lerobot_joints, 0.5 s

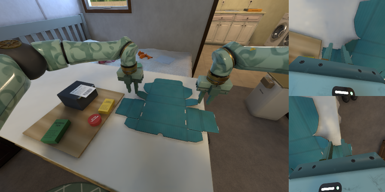R joints 128 23 -120 78 -94 86 -157, 642 -174 38, 5 0 -100, 0 -100 0, 27. L joints 118 32 -104 81 -110 96 -161, 639 169 40, 6 -1 -100, 1 -100 1, 27. Torso joints 171. Base. Head 14 42. Camera 239 -2 391, 71 20 -67, 25 -97 -2
{"right_j1.pos": 127.9, "right_j2.pos": 22.6, "right_j3.pos": -120.3, "right_j4.pos": 77.9, "right_j5.pos": -94.3, "right_j6.pos": 86.0, "right_j7.pos": -157.2, "right_grip.pos": 24, "left_j1.pos": 118.0, "left_j2.pos": 31.8, "left_j3.pos": -103.9, "left_j4.pos": 81.1, "left_j5.pos": -110.3, "left_j6.pos": 95.7, "left_j7.pos": -160.8, "left_grip.pos": 24, "t1.pos": 171.2, "forward.pos": 0.0, "left.pos": 0.0, "turn_left.pos": 0.0, "pan.pos": 14.3, "tilt.pos": 41.9}

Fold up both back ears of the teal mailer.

{"right_j1.pos": 125.3, "right_j2.pos": 21.4, "right_j3.pos": -119.1, "right_j4.pos": 77.0, "right_j5.pos": -93.9, "right_j6.pos": 84.1, "right_j7.pos": -155.5, "right_grip.pos": 25, "left_j1.pos": 105.4, "left_j2.pos": 46.7, "left_j3.pos": -88.6, "left_j4.pos": 91.0, "left_j5.pos": -100.9, "left_j6.pos": 74.9, "left_j7.pos": -156.7, "left_grip.pos": 25, "t1.pos": 171.0, "forward.pos": 0.1, "left.pos": 0.0, "turn_left.pos": 0.0, "pan.pos": 14.3, "tilt.pos": 41.9}
